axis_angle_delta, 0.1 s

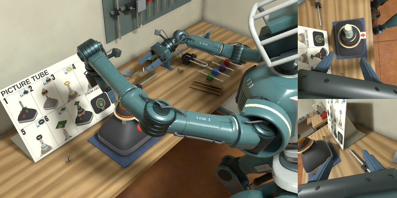R 614 -123 916, 50 74 -45, 77 -62 -16, 80. L 564 241 1029, -5 -29 -95, -83 55 -13, 70. Base. Camera -1 1006 1759, 36 -69 -63, -89 -46 -1

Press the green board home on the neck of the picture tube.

right position: 1.8 -4.9 -0.7; rotation: -0.44 0.39 -0.81 9.2
left position: 0.7 1.9 -1.0; rotation: -0.41 0.21 0.89 9.3
base: 0.0 0.0 0.0
